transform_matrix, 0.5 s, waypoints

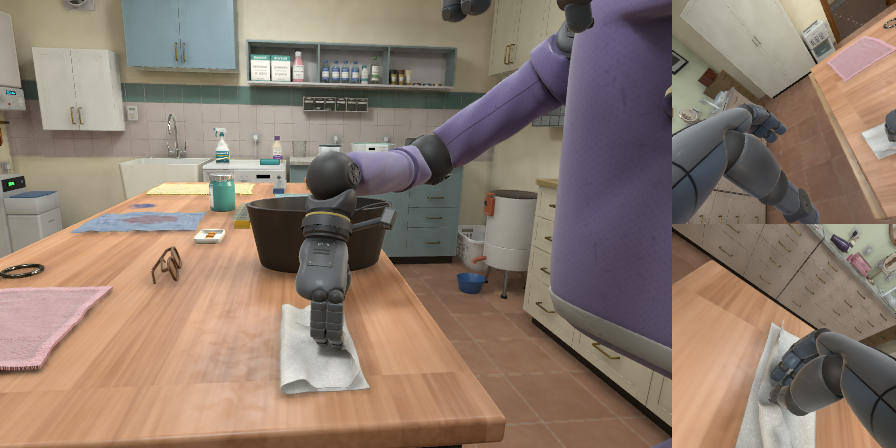R 456 -265 19, -6 -11 -99, 54 83 -12, 5, tips 16 30 106, 26 51 107, 7 51 107. L 411 -50 355, 0 0 -100, -100 0 0, 83, tips 17 11 104, 26 -92 107, 7 -92 107. Camera 647 181 274, -39 -89 -23, -92 40 2
right matrix: -0.837 0.544 -0.061 0.456 0.547 0.830 -0.105 -0.265 -0.007 -0.121 -0.993 0.019; gripper: 0.005; thumb: 0.016 0.030 0.106; index: 0.026 0.051 0.107; middle: 0.007 0.051 0.107
left matrix: 0.001 -1.000 -0.003 0.411 -1.000 -0.001 0.002 -0.050 -0.002 0.003 -1.000 0.355; gripper: 0.083; thumb: 0.017 0.011 0.104; index: 0.026 -0.092 0.107; middle: 0.007 -0.092 0.107

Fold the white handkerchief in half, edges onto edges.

right matrix: -0.837 0.544 -0.061 0.457 0.547 0.831 -0.105 -0.265 -0.007 -0.122 -0.993 0.016; index: 0.026 0.051 0.106
left matrix: 0.001 -1.000 -0.002 0.411 -1.000 -0.001 0.001 -0.050 -0.001 0.002 -1.000 0.355
